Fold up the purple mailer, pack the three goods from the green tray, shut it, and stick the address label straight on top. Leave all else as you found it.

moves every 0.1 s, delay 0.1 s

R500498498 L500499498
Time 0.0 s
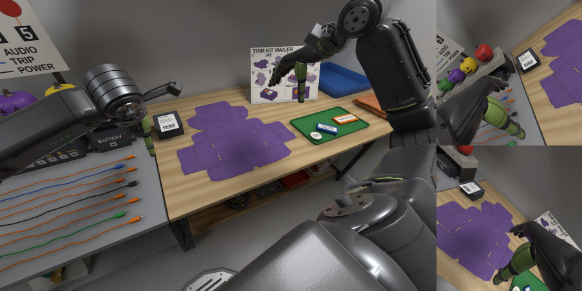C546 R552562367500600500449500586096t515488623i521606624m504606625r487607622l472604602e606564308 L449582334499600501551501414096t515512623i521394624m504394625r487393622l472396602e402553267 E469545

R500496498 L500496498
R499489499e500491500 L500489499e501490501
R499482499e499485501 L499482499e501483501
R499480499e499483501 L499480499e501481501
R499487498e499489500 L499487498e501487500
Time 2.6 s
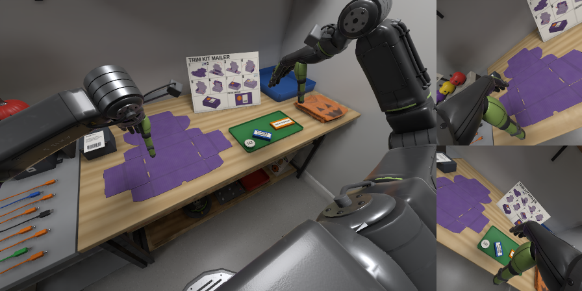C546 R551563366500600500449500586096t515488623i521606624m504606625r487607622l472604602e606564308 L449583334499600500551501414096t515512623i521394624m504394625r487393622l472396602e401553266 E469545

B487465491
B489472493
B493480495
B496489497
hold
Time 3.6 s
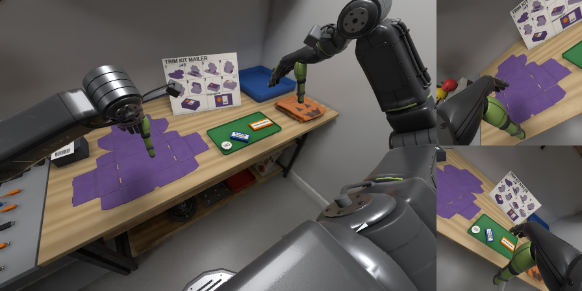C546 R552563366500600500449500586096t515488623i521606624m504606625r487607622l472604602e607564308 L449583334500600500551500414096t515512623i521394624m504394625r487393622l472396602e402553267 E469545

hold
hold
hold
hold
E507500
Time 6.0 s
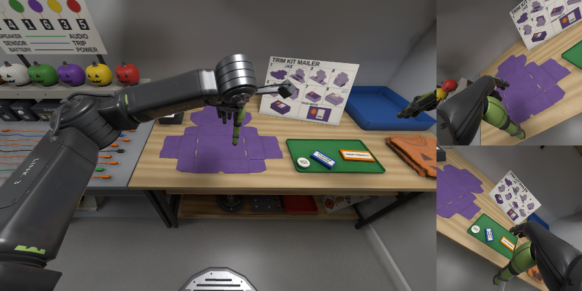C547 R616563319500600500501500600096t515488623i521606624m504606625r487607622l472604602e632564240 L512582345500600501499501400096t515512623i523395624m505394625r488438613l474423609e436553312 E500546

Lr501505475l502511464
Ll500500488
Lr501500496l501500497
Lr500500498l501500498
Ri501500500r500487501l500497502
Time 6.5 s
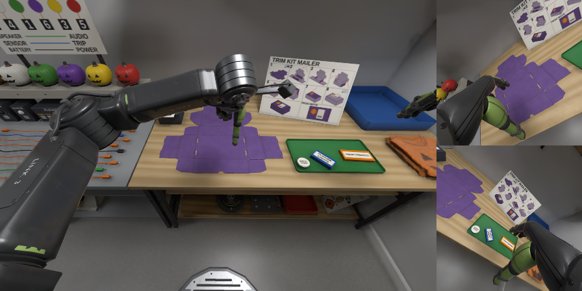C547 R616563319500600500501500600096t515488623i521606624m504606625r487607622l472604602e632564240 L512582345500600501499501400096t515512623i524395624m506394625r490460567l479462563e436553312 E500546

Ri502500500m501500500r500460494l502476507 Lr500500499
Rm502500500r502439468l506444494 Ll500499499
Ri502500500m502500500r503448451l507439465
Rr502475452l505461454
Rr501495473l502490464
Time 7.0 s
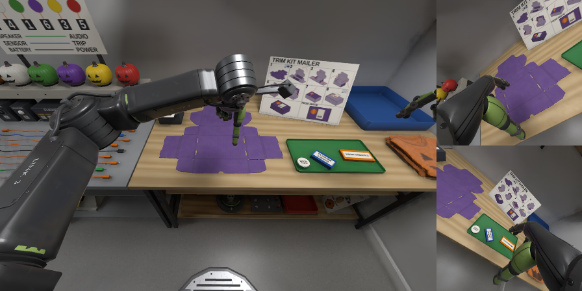C547 R616563319500600500501500600096t515488623i523605624m506606625r490541584l478541585e632564240 L512582345500600501499501400096t515512623i524395624m506394625r490460566l479461560e436553312 E500546

Rl500500488
Rl501500497
Rl500500498 L500499499
Rl500501497 L502498500501499497500
L506497502501499493500e499500500
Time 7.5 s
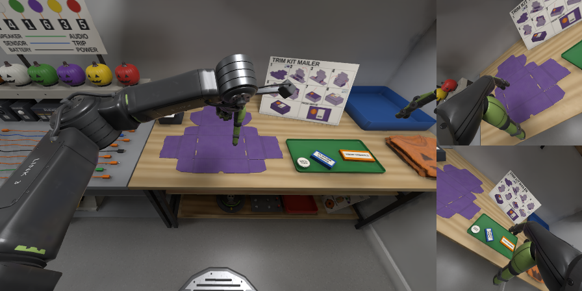C547 R616563319500600500501500600096t515488623i524605624m506606625r490540566l479538561e632564240 L512582345500600501499501400096t515512623i524395624m506394625r490460566l479461560e436553312 E500546

L509497503501498489500e498500500
L513495504501497485500e495498499
L517493505501496481500e494497499
L521490505501496477500e494498499
L524485505501495474500e493499499
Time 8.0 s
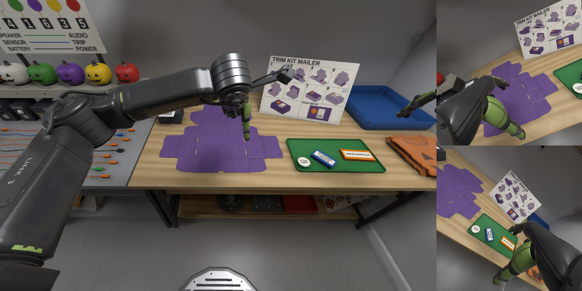C547 R616562319500600500501500600096t515488623i524605624m506606625r490540566l478539560e632563240 L521579348526596503505502400096t515512623i524395624m506394625r490460566l479461560e434552312 E500546

L525482505499495470500e491502499
L525478503497496468500e491502499
L524474501495497465500e490498498
L522470499492498463500e489500498
L519466495490499462500e487499497
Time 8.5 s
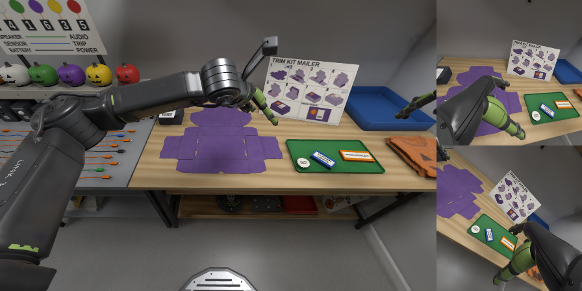C547 R616563319500600500501500600096t515488623i524605624m506606625r490540566l478539560e632564241 L537568350575566502511491401096t515512623i524395624m506394625r490460566l479461560e429552311 E500546

L516461492488501462500e488497497
L512460489485504462500e488500497
L506458488484506463500e488501497
L501459486482508465500e489502497
L496460484481510467500e487499496
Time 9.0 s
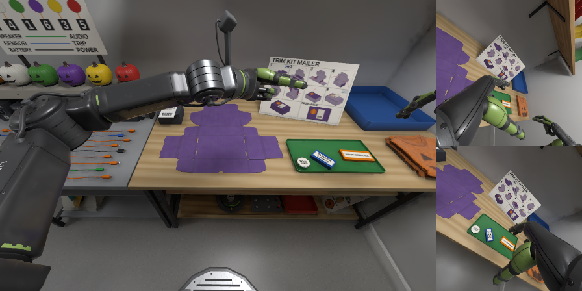C547 R616563319500600500501500600096t515488623i524605624m506606625r490540566l478539560e632564241 L545545345599502487489464407096t515512623i524395624m506394625r490460566l479461560e423552310 E500546

L491460482481512469500e488499496
L488463481482514471500e488500496
L485467482482515474500
L483470482483516478500
L482473484485516480500e493497497
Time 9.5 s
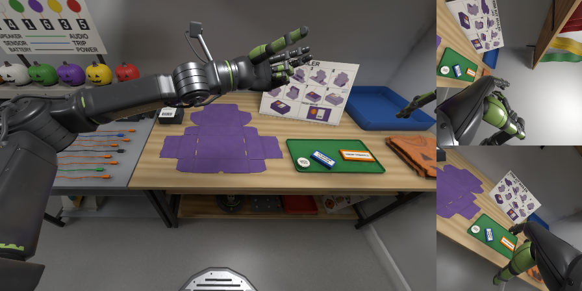C546 R616563319500600500501500600096t515488623i524605624m506606625r490540566l478539560e632564241 L539523335580446474446452431096t515512623i524395624m506394625r490460566l479461560e417551308 E500546

L482477485487516483500e493498497
L483482486489515486500e495500498
L485485488491513489500e495500498
L487488490493510492500
L490491493495507494500
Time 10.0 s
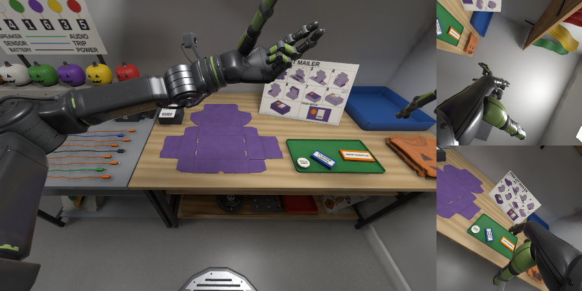C547 R616563319500600500501500600096t515488623i524605624m506606625r490540566l478539560e632564241 L530513328555422471419457460096t515512623i524395624m506394625r490460566l479461560e413551306 E500546

L493493495497505496500
L496497497
hold
hold
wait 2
L498498497
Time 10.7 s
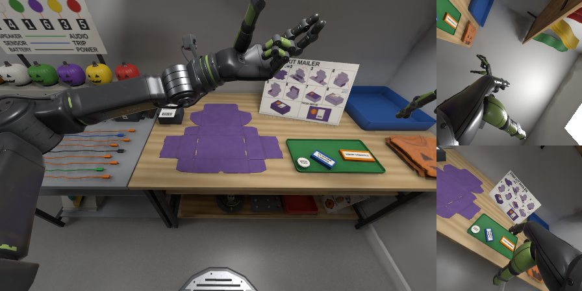C547 R616563319500600500501500600096t515488623i524605624m506606625r490540566l478539560e632564241 L527511327550418471415460466096t515512623i524395624m506394625r490460566l479461560e411550305 E500546

hold
hold
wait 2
L497498501498501499500
L493497504495501497500
L490496507492501496500
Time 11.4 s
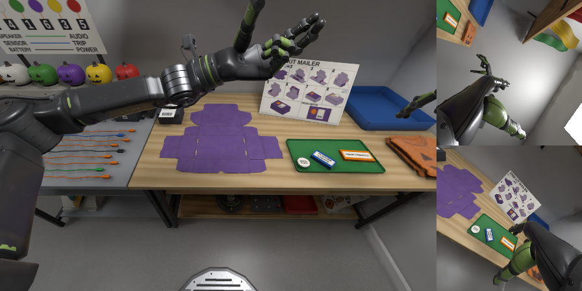C547 R616563319500600500501500600096t515488623i524605624m506606625r490540566l478539560e632564241 L527510327550418472414460467096t515512623i524395624m506394625r490460566l479461560e411550305 E500546

L486495510489501494500e495507498
L482494514485501492500e494506497
L479494518482501491500e493508497
L475495523480501489500e493510497
L471496527478501487500e492510496
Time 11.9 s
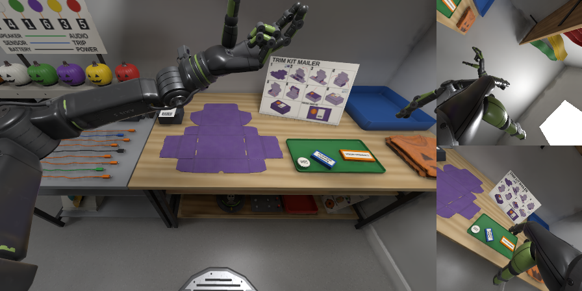C547 R616563319500600500501500600096t515488623i524605624m506606625r490540566l478539560e632564241 L519507335539408491409463478096t515512623i524395624m506394625r490460566l479461560e408554304 E500546

L467500530476501485500e491512495
L464503532474500484500e491515494
L460508535473500483500e490514493
L458513537472500482500e489512492
L456520538470499481500e489515491
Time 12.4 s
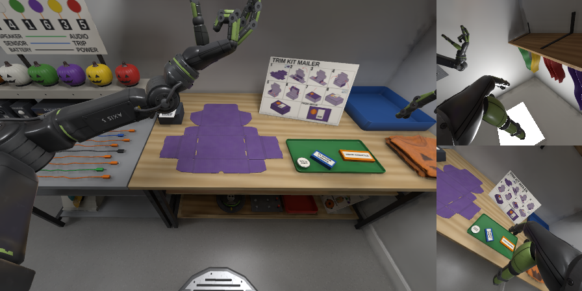C546 R616563319500600500501500600096t515488623i524605624m506606625r490540566l478539560e632564241 L500508354513407534402483493096t515512623i524395624m506394625r490460566l479461560e402560300 E500546

L455524537470498480500e490515491
L455530535470497480500e489513490
L455536532471496480500
L457540527471496480500
L460544523471496481500
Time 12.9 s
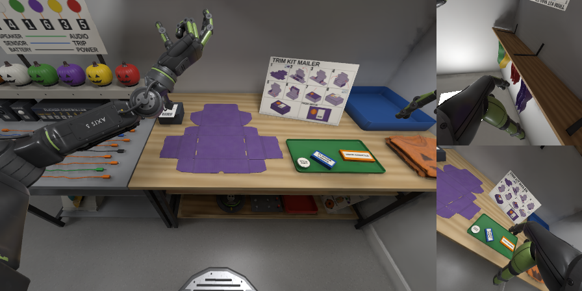C547 R617563319500600500501500600096t515488623i524605624m506606625r490540566l478539560e632564241 L476524376482440578402515490096t515512623i524395624m506394625r490460566l479461560e396568295 E500546

L462545518472496481500e490510489
L466546513474496482500e491511489
L470546508476496484500e492508490
L474542504478495486500e493506491
L477539501479496487500e493505491
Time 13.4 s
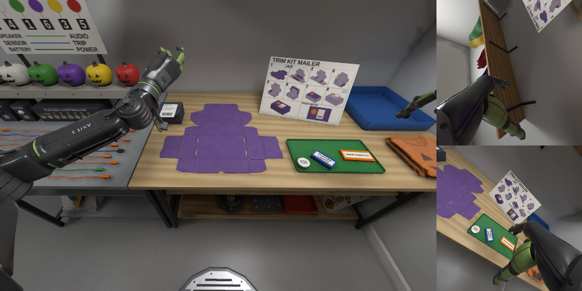C547 R617563319500600500501500600096t515488623i524605624m506606625r490540566l478539560e633564241 L456551386465493593412537470096t515512623i524395624m506394625r490460566l479461560e390572288 E500546

L481534499482497489500e494504492
L485530497485497491500
L488524496487497492500
L491519495490498494500
L494512496494499496500
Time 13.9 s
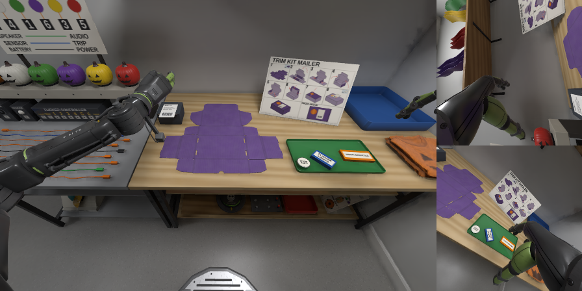C547 R617563319500600500501500600096t515488623i524605624m506606625r490540566l478539560e633564241 L447571386462530587422541452096t515512623i524395624m506394625r490460566l479461560e387574284 E500546

L496506497497499497500
hold
L499499499499500500500
hold
hold
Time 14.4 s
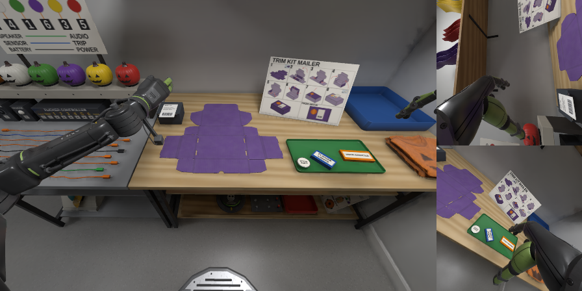C546 R617563319500600500501500600096t515488623i524605624m506606625r490540566l478539560e633564241 L445575385462537585425541448096t515512623i524395624m506394625r490460566l479461560e386575283 E500546

Le502506500
Le505517499
L500499499e509526498
Le512530498
Le515532498
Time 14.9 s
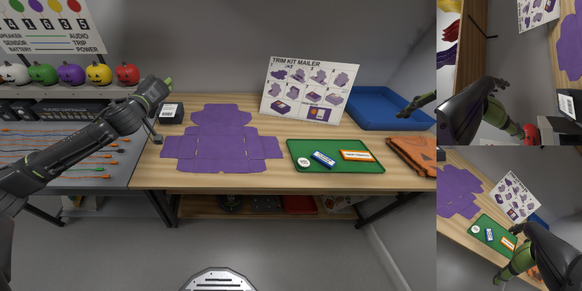C546 R617563319500600500501500600096t515488623i524605624m506606625r490540566l478539560e633564241 L446575385462537585424540448096t515512623i524395624m506394625r490460566l479461560e388580283 E500546

Le517532498
L500499499501500500500e520532497
Le524531498
L499499499e527531498
Le529530498
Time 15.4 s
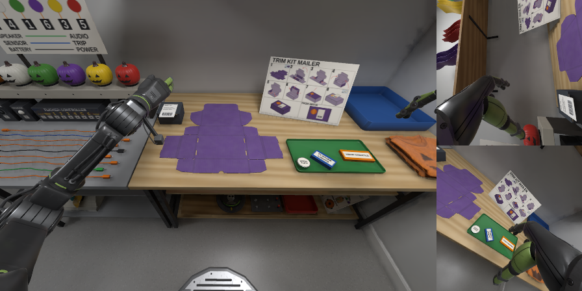C546 R617563319500600500501500600096t515488623i524605624m506606625r490540566l478539560e633564241 L446575385462537585424541449096t515512623i524395624m506394625r490460566l479461560e398597282 E500546

L499498499e533528499
Le536526499
Le539524499
Le541521499
Le543518500
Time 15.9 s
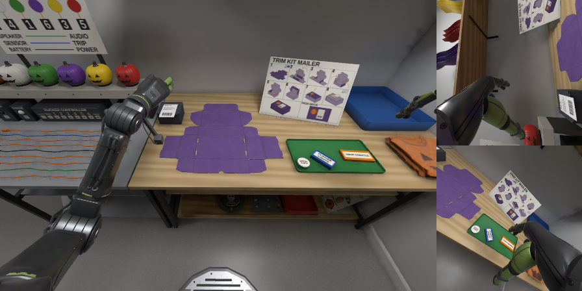C546 R617563319500600500501500600096t515488623i524605624m506606625r490540566l478539560e633564241 L445575385462537585425541448096t515512623i524395624m506394625r490460566l479461560e415612281 E500546

Le546514500
Le536509500
hold
hold
hold
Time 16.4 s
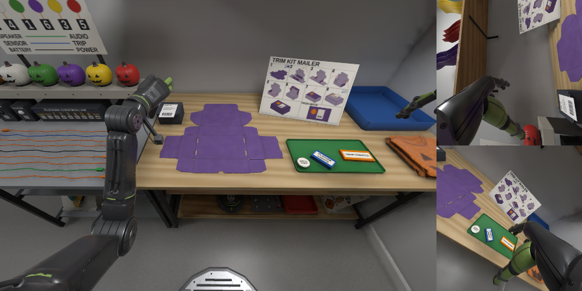C546 R616563319500600500501500600096t515488623i524605624m506606625r490540566l478539560e632564241 L445575385462537585425540448096t515512623i524395624m506394625r490460566l479461560e433618281 E500546

hold
hold
R500500500500500501500
R500502505502500503500
R500506513504500506500e497513508
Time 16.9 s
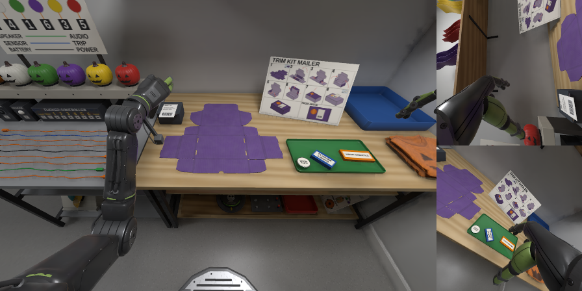C546 R617563319499600500501500600096t515488623i524605624m506606625r490540566l478539560e632564241 L445575385462537585425540448096t515512623i524395624m506394625r490460566l479461560e433618281 E500546

R499511522505500509500e495520513
R498516530506499511500e492526519
R495520538508499513500e488532524
R490523545509499515500e483535529
R482526550509498515500e479534532
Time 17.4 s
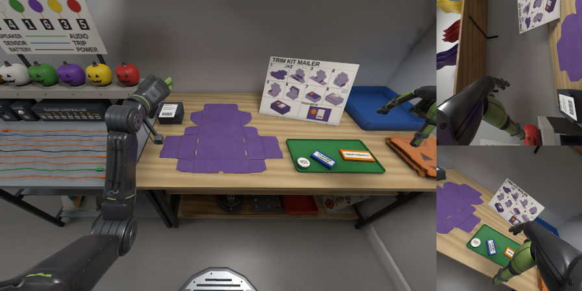C546 R616570333481598510501490600096t515488623i524605624m506606625r490540566l478539560e629576249 L445575385462537585425540448096t515512623i524395624m506394625r490460566l479461560e433618281 E500546

R474527554508497514500e474531537
R466526557508497513500e469529540
R458523557508497512500
R451520553507496510500
R448516547506496508500
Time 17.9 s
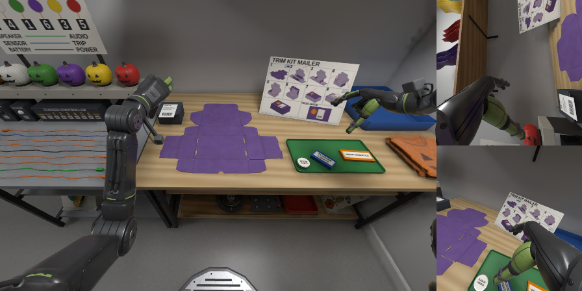C547 R601584363456587521500477597096t515488623i524605624m506606625r490540566l478539560e614591269 L445575385462537585425540448096t515512623i524395624m506394625r490460566l479461560e433618280 E500546

R449512540505496506500
R454507532505497504500
R462504524504497502500
R473501515503498501500
R486500507
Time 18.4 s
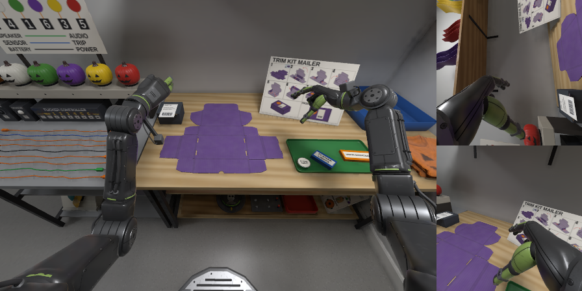C547 R576591384445580523495469595096t515488623i524605624m506606625r490540566l478539560e599595284 L445575385462537585425540448096t515512623i524395624m506394625r490460566l479461560e434618280 E500546

R495499501
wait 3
L499499499
hold
R499498498
hold
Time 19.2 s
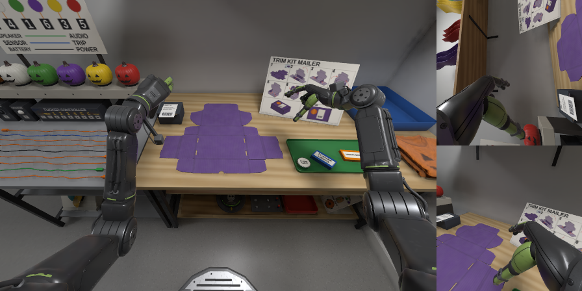C547 R573591386445580524495468594096t515488623i524605624m506606625r490540566l478539560e597596285 L445575385462537585425540448096t515512623i524395624m506394625r490460566l479461560e434618280 E500546

R499498498
hold
hold
R495504505504499497500t500503501i500496501m500496500 L500505504499501495500t500497501i500504501m500504500e497499500
R489512513508499494500t500512501i500485501m500488500 L500513509497502490500t500488501i500515501m500512500e490498500
R481522522513498490500m500488500 L500524517494503483500m500512500e485497501
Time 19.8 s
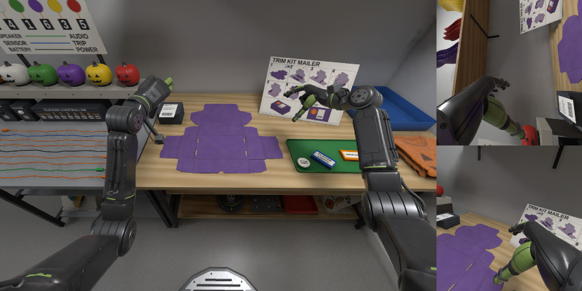C547 R571592388447580527493464593096t515489623i524603625m506604625r490540566l478539560e596596285 L446577386465540585426543448096t515511623i524397625m506396625r490460566l479461560e433618280 E500546

R476529529518498486500t500513500i500489500m500488500 L500532522492503477500t500487500i500511500m500512500e484495502
R474534534521498484500t500511500i500489500m500488500 L500537525491504473500t500489500i500511500m500512500e487494503
R474535534521498484500t500513500i500489500m500488500 L499538526491504472500t500487500i500511500m500512500e494494505
R477537529519498485500t500507500i500496500m500489500 L500539526491504472500t500493500i500504500m500510500
R482537523516498488500t500505500i500496500m500495500 L501538526492504473500t500495500i500504500m500505500
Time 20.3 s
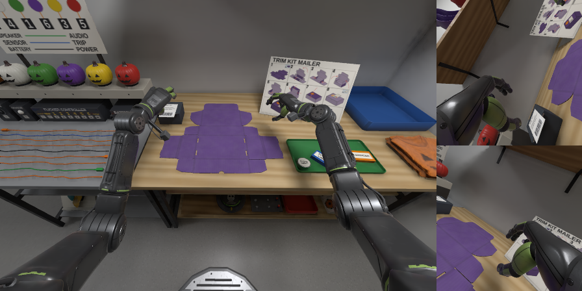C547 R560610406466579552477440577058t515510624i524581626m506584625r490540566l478539560e584601289 L448597399494563578447564444058t515490624i524419626m506416625r490460566l479461560e427615281 E500546

R489535513510499492500t500499500i500499500m501500500 L501538525492504474500t500501500i500501500m501500500
R494531504505500496500t500506500i500495500m500498500r500500499l501500499 L500539522493503476500t500494500i500505500m500502500r500500499l500500499
R498522499t500503500i500499500m500499500l501500500 L500539515495502483500t500497500i500501500r499500500
R500511498t500506499i500497499m500496499l500500499 L500537508497501489500t500493499i500504499m500504499r500500499
R500502498t499500500i500501500m500499500l500499500 L501529502t499500500i500499500m500501500r500500501
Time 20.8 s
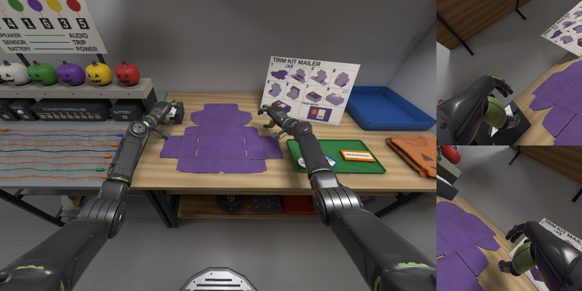C547 R557626411473574561470433568049t515515624i524578626m506580625r490540566l479539560e574603292 L449619410525568568472573438049t515485624i524422626m506421625r490460566l479461559e427610287 E500546

Rt500499500l500499500 L501520498t500501500
Rm500501500r500500501l500500501 L501509497500500500500
Rm500501500 L500502498m500499500
Rl500501500
R500498499
hold
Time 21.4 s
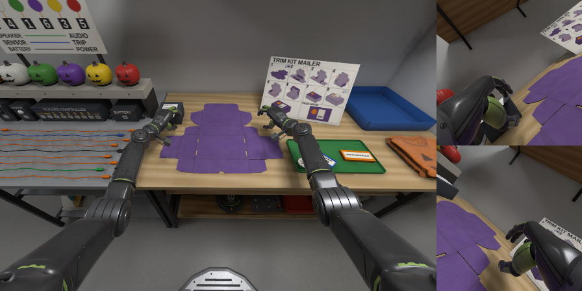C547 R557627411473575561470433568050t515514624i524579626m506579625r490540566l478539560e573603292 L450626411527568568474573437050t515485624i524421626m506420625r490460566l479461559e430610288 E500546

hold
hold
R500498498
L501497498
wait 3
R504502498 L502503499
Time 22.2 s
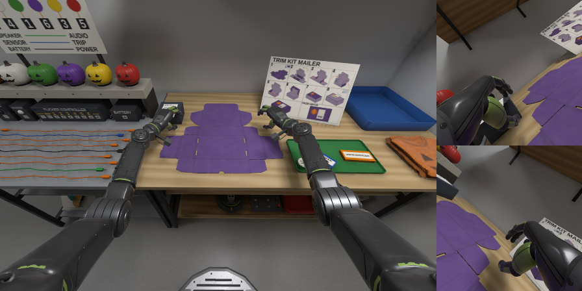C547 R557627411473575561470433568050t515514624i524579626m506579625r490540566l478539560e573603292 L450626411527568568474573437050t515485624i524421626m506420625r490460566l479461559e430610288 E500546

R507506498 L505508500
R510512498 L507513500500501500500
R511515499 L507515500
R509515498 L505514499
R505513497 L503511499
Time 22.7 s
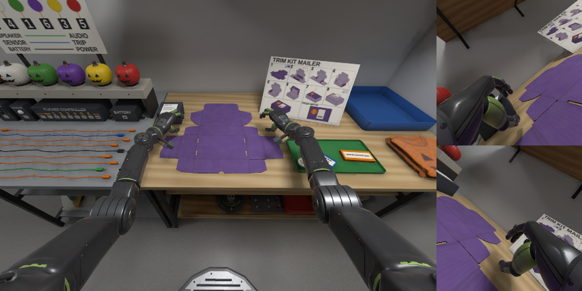C547 R560631411473574561470433568050t515514624i524579626m506579625r490540566l478539560e572602293 L452631411528568568474573437050t515485624i524421626m506420625r490460566l479461559e434609289 E500546

R502509497 L500507499
R500504498 L500503498
R499501498
hold
hold
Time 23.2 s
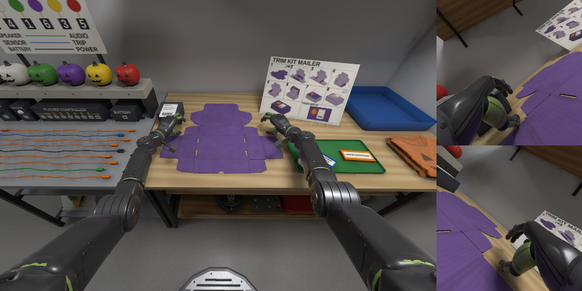C547 R562636411473574561470433568049t515516624i524579626m506579625r490540566l478539560e571600295 L453636411528568568473573437049t515485624i524421626m506420625r490460566l479461559e436609290 E500546

Lt500502500
Rt500497501 L500499499
L500500499
L500501499
Rt500496500 L500502499t500503501
L500503499
hold
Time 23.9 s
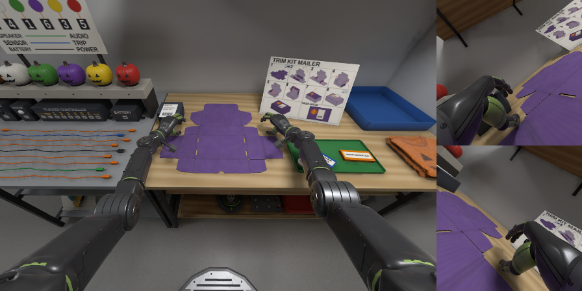C547 R562636411473574561470433568048t515516625i524579626m506579625r490540566l478539560e571600295 L453636411528568568474573437048t515484624i524421626m506420625r490460566l479461559e436609291 E500546

Rt501495500 Lt499506500
hold
Rt501495500 Lt499508500
hold
Rt501494500 L500502498t499509501
R500500496 L500501496
R500500492 L500500491499500500500t499510501
R500501485499500499500 L499500484497500501500
